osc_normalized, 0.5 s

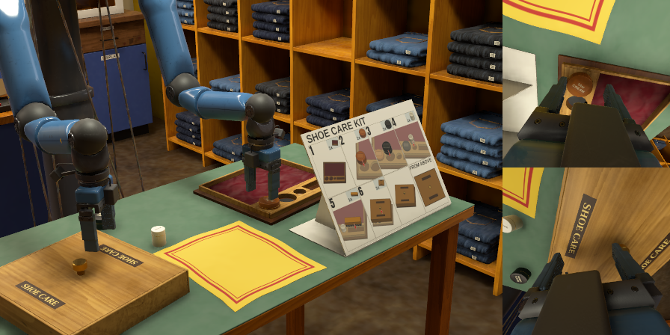R 539 -239 113, 0 0 -100, 66 -75 0, 94. L 521 235 69, 0 -1 -100, -100 -9 0, 72. Base. Camera 1750 -800 767, -72 59 -37, 64 77 -3

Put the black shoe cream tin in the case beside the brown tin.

[0.000, 0.000, 0.000, 0.000, 0.000, 0.000, -1.00, -0.357, -0.560, 0.124, -0.075, -0.009, -0.001, -0.80, 0.000, 0.000, 0.000]
